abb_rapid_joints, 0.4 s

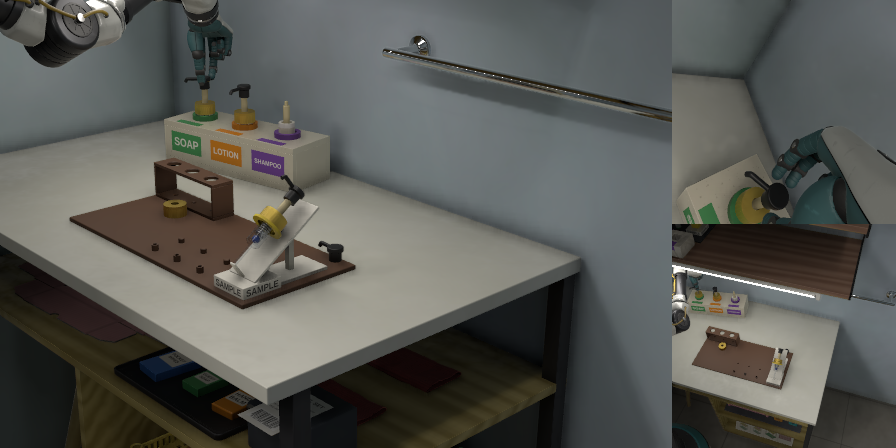R joints 42 40 58 41 -70 -18, 567 -566 972, 0 0 -100, 100 -5 0, 32, tips 14 22 124, 24 68 125, 4 69 125, -10 42 58, -22 41 52. Torso joints 405. Base. Camera -1563 -934 1469, 93 5 -35, 5 -100 0
MoveAbsJ [42.1,40.0,58.2,40.9,-69.6,-18.0], vmax, fine, tool0;
g_MoveTo 31.9;
Set_thumb [14.2,21.8,124.0];
Set_index [24.3,68.0,125.3];
Set_middle [4.3,69.2,125.4];
Set_ring [-10.1,42.4,57.6];
Set_little [-21.8,41.0,52.4];
Set_torso [405.0];
Set_base [0.0,0.0,0.0];

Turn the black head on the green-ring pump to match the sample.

MoveAbsJ [39.2,33.6,63.6,12.7,-71.6,22.3], vmax, fine, tool0;
g_MoveTo 37.3;
Set_thumb [14.8,20.3,124.0];
Set_index [24.1,72.5,125.3];
Set_middle [6.1,72.8,125.5];
Set_ring [-10.1,41.8,63.0];
Set_little [-21.6,40.0,57.7];
Set_base [0.0,-0.1,0.0];
